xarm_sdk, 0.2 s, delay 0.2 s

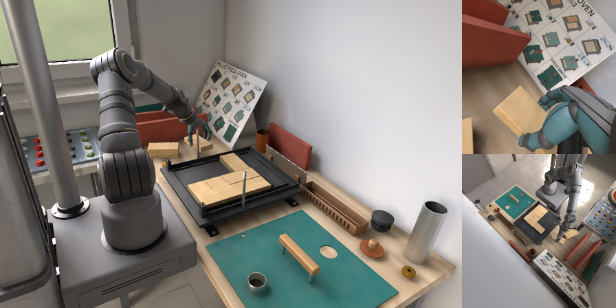R 408 405 61, -2 0 -100, 99 16 -2, 51, tips 13 8 105, 18 71 105, 4 72 105. Base. Camera -42 -589 601, 45 75 -48, 87 -50 4
arm.set_servo_cartesian([407.9, 404.7, 60.9, -179.0, 0.1, 99.2])
arm.set_gripper_position(538)
arm.move_thumb(13.0, 8.0, 104.8)
arm.move_index(18.0, 71.4, 105.3)
arm.move_middle(3.6, 71.9, 105.1)
base.move(0.0, 0.0, 0.0)

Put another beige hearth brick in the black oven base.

arm.set_servo_cartesian([440.0, 403.1, 96.1, -177.0, 0.1, 126.4])
arm.set_gripper_position(384)
arm.move_thumb(14.7, 32.7, 100.6)
arm.move_index(17.6, 55.7, 103.4)
arm.move_middle(3.7, 63.3, 103.5)
base.move(0.0, 0.1, 0.0)
